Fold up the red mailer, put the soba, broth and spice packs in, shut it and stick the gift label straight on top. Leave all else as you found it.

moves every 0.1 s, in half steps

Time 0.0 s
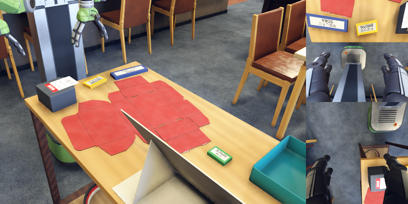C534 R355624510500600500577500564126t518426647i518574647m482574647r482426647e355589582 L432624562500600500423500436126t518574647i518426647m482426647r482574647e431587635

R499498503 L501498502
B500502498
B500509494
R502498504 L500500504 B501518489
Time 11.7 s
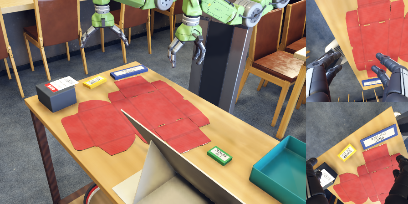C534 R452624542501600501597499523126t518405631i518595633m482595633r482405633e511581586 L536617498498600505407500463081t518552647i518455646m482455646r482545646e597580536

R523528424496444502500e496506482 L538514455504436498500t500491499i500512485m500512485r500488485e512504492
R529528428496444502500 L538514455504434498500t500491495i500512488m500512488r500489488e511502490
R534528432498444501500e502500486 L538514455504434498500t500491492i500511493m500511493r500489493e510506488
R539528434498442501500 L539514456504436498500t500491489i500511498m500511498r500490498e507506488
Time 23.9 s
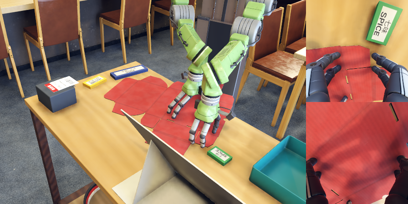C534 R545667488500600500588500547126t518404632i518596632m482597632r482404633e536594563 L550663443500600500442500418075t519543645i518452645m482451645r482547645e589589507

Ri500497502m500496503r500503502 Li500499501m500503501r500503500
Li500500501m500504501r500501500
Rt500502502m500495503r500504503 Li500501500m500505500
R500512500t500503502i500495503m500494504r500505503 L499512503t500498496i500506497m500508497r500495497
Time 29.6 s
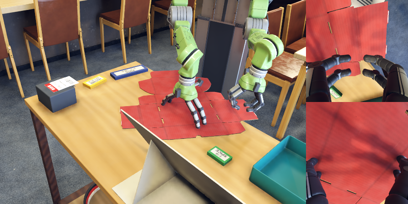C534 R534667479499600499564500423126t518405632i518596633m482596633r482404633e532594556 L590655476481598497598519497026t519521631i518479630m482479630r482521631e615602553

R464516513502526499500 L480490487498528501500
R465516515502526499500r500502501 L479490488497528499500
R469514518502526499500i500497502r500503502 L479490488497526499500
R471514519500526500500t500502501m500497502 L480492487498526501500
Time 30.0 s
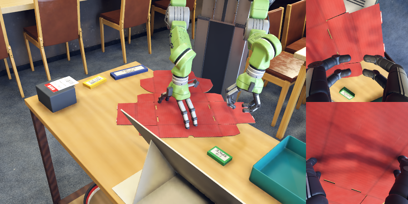C534 R528667481499600499550500413126t519404631i518597632m482596632r482403632e530594557 L586653473481598499595518476026t519521631i518479630m482479630r482521631e614602548

R471514519500528500500i500496502r500503502 L481492489498528501500
R471514519502526499500 L481490489498528501500
R473516518502526499500t500503502i500495503m500496503r500504503 L481490489497526499500
R472516520500526500500 L479490488497526499500
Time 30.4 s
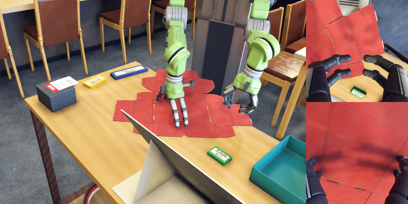C534 R523667482499600499534500406126t519405632i518595633m482596633r482404633e528595559 L582651470481598502589518457026t519521631i518479630m482479630r482521631e613601543

R472516520500526500500 L481490489498524501500
R477516518502522499500 L486494494498518501500
hold
R495516512 L496498502500502500500
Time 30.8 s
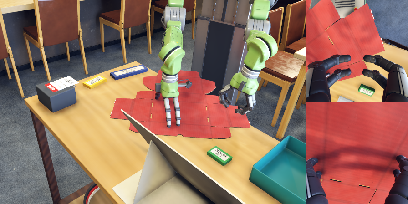C534 R519667484499600500522500402126t519406632i518595633m482596633r482404633e527596560 L579650468481598503582518446026t519521631i518479630m482479630r482521631e612600540

hold
hold
R496492511 L492506475496480500500
R496470511 L485510447493460499500
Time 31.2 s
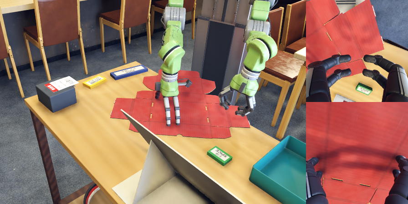C534 R519666485499600500521500402126t519407633i518594633m482595634r482406634e527596561 L579650466481598502585517450026t519521631i518479630m482479630r482521631e611600539

R498450505i500498501r500502501 L482510431490450498500
R501440502t500497499i500503498m500503498r500497498 L484510432488448499500
R502448504 L487508442489456501500
R501472502 L491502469494474501500
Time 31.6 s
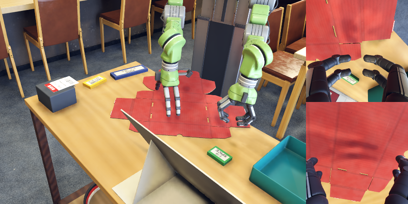C534 R519655485499600500520500402126t519404632i518595633m482595633r482405633e527594562 L575653451484598489598514483026t519521631i518479630m482479630r482521631e609602532

R501492502t500500499
hold
R499498503 L499498503500500500500
R500488500500498500500 L498500496500496500500
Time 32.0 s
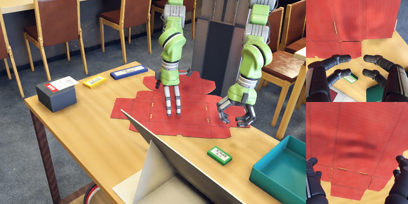C534 R519654485499600500521500402126t519405632i518595633m482596633r482404633e527594562 L575653450484598488598514486026t519521631i518479630m482479630r482521631e608602531

R503474496499494498500 L498502487497490499500
R503476496 L499502489496490500500
hold
R501498502
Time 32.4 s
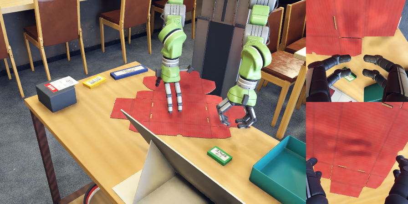C534 R519651484500600500523500403126t519405631i518595633m482596633r482404633e527593561 L575653448485598485599514490026t519521631i518479630m482479630r482521631e608602530

L499498503
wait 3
R500498504 L502498504
hold
hold
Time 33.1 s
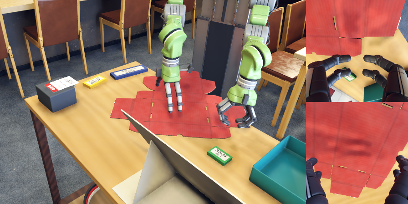C534 R520651484500600500523500403126t519405631i518595633m482596633r482404633e527593561 L575653448485598485599514490026t519521631i518479630m482479630r482521631e608602530

L499498503
R498500501
Rt500500501
Rt500504504i500497503m500496503r500504503
Rt500511509i500490508m500489508r500511508
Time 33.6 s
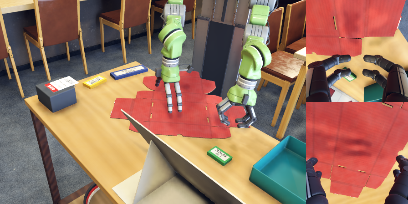C534 R519651484500600500523500403126t519406633i518595633m482595633r482405633e527593561 L575653448485598485599514490026t519521631i518479630m482479630r482521631e608602530

Rt500518513i500483512m500482512r500518512
Rt500517511i500482511m500482511r500518511
hold
hold
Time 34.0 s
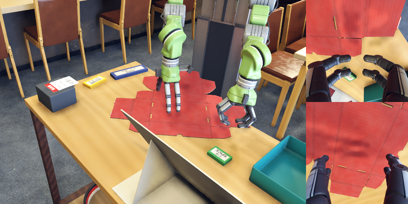C534 R519651484500600500523500403126t519425646i518577646m482577646r482423646e527593561 L575653448485598485599514490026t519521631i518479630m482479630r482521631e608602530

hold
hold
R479498517496476500500t500504500i500495500m500495500r500504500
R460498533493452499500t500509500i500490500m500490500r500510500
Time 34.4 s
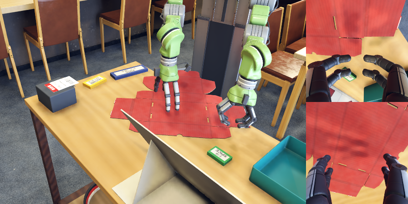C534 R517651486500600498535498406126t519429647i518571647m482571647r482428647e526593563 L575653448485598485599514490026t519521631i518479630m482479630r482521631e608602530

R450498540491442500500t500511500i500489500m500489500r500511500
R450500538491442500500t500509500i500489500m500489500r500511500
R451500537491442500500t500507500i500489500m500489500r500511500
R451500535491442500500t500506500i500489500m500489500r500511500
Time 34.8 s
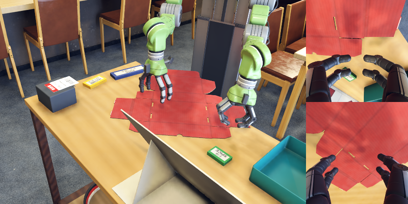C534 R506651494503600491571492430100t519441647i518557647m482557647r482443647e524596572 L575653449485598485599514490026t519521631i518479630m482479630r482521631e608602530

R451500535491442500500t500505500i500489500m500489500r500510500
R451500535491442500500t500506500i500489500m500489500r500511500
R453500536491442500500t500507499i500489495m500489495r500511496
R453500536491442500500t500508499i500489491m500489491r500511492
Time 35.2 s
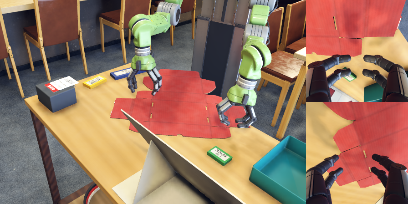C534 R496651501509599487594487467077t519449647i518542644m482542644r482457645e521596579 L575653448485598485599514490026t519521631i518479630m482479630r482521631e608602530

R455500535491446500500t500509499i500488485m500488485r500512486
R459500531491452500500t500509496i500489488m500489488r500511487
R476504519496470500500t500509492i500489492m500489492r500510491 L501502502
R492506506t500509489i500490498m500490498r500510497 L501506502
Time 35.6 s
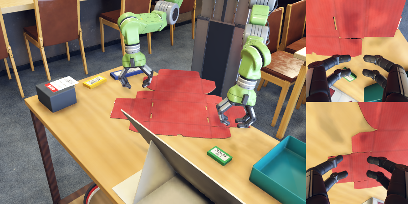C534 R489652506513598485599486495051t519461641i518528631m482528631r482471631e519596582 L575654449485598485599514490026t519521631i518479630m482479630r482521631e608603530

R499508503t500512488i500494499m500494499r500506499 L501508502
R501510502t500510492i500495500m500495500r500505500 L500508500
R501510502t500508496i500497500m500497500r500504500 L501506502
R501510502t500505499 L501506502
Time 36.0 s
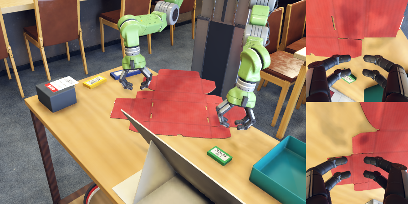C534 R489654506513598485599486495033t519473631i518522631m482522631r482478631e519596582 L575656449485598485599514490026t519521631i518479630m482479630r482521631e608603531

R501510502t500505500 L501506502
R501510502t500504500 L501506502
R501510502t500505498i500496498m500496498r500504498 L501508502
R501510502t500502500i500499500m500499500r500500499 L501508502
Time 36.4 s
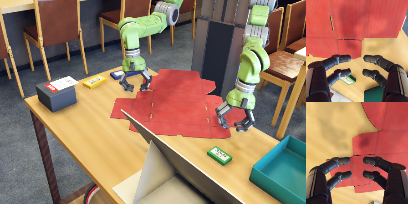C534 R489656506513598485599486495025t519479630i518520630m482520630r482480630e519597582 L575657448485598485599514490026t519521631i518479630m482479630r482521631e608603531

R501510502r500499500 L501506502
R501508502i500502501m500502501 L501506502
R501508502 L501506502
R500508500 L501506502
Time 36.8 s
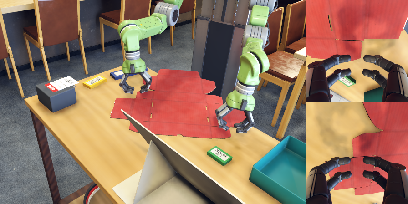C534 R489659506513598485599486495026t519479631i518521631m482521631r482479630e519598582 L575659448485598485599514490026t519521631i518479630m482479630r482521631e608604531

R501508502 L501504502
R501506502 L501504502
R501506502 L501504502
R501504502 L501504502
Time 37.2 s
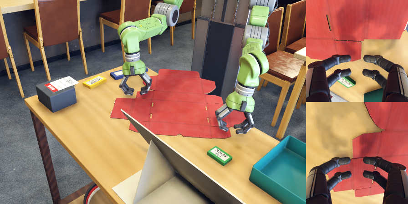C534 R489660506513598485599486495026t519479631i518521631m482521631r482479630e519598582 L575660448485598485599514490026t519521631i518479630m482479630r482521631e608604531

R501504502 L501504502
R499504503
hold
R501500502 L498500501
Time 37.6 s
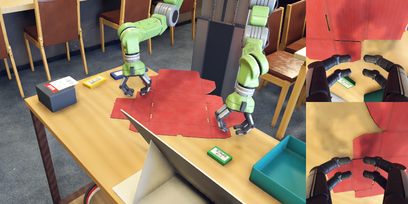C534 R489661506513598485599486495026t519479631i518521631m482521631r482479630e519598582 L575661448485598485599514490026t519521631i518479630m482479630r482521631e608604531

hold
L501498502
R501502502 L501500502
R502514504 L502512504
